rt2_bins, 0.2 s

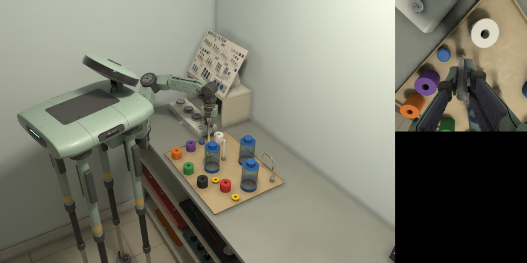R 609 -141 116, 0 0 -100, 50 -87 0, 9. Base. Camera -608 -1247 1243, 59 57 -57, 70 -71 0

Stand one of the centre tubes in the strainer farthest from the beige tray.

0 135 146 145 128 128 128 255 128 128 128
